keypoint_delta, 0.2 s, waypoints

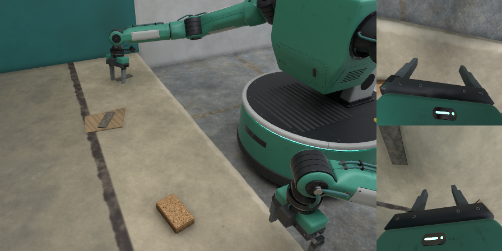R -354 638 1316, -9 99 -15, 85 0 -53, 62. L 241 602 404, 0 100 0, 41 0 -91, 110. Camera 696, 0 57 82, 100 0 0

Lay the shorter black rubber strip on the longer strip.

R503501557496498503488498491 L500501500
